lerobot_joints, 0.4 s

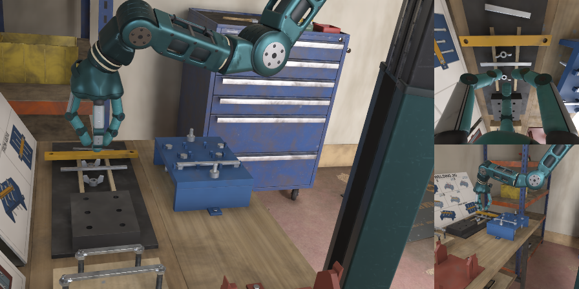R joints -35 25 81 -25 -75 -141, 506 246 84, 0 0 -100, -100 7 0, 21, tips 0 -19 153, 17 10 152, -16 9 152. Torso joints 737. Base. Camera 213 987 442, 7 -91 -40, -98 -14 13
{"j1.pos": -35.3, "j2.pos": 24.7, "j3.pos": 81.2, "j4.pos": -25.1, "j5.pos": -74.6, "j6.pos": -140.9, "grip.pos": 14, "thumb_x.pos": 0.0, "thumb_y.pos": -18.8, "thumb_z.pos": 152.6, "index_x.pos": 16.7, "index_y.pos": 9.6, "index_z.pos": 152.4, "middle_x.pos": -16.2, "middle_y.pos": 9.3, "middle_z.pos": 152.2, "t1.pos": 737.5, "forward.pos": 0.0, "left.pos": 0.0, "turn_left.pos": 0.0}

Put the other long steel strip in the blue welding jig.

{"j1.pos": -34.0, "j2.pos": 23.5, "j3.pos": 73.6, "j4.pos": -25.3, "j5.pos": -65.5, "j6.pos": -138.4, "grip.pos": 15, "thumb_x.pos": 0.0, "thumb_y.pos": -19.0, "thumb_z.pos": 152.7, "index_x.pos": 16.4, "index_y.pos": 9.9, "index_z.pos": 152.3, "middle_x.pos": -15.6, "middle_y.pos": 8.8, "middle_z.pos": 152.3, "t1.pos": 737.5, "forward.pos": 0.0, "left.pos": 0.0, "turn_left.pos": 0.0}
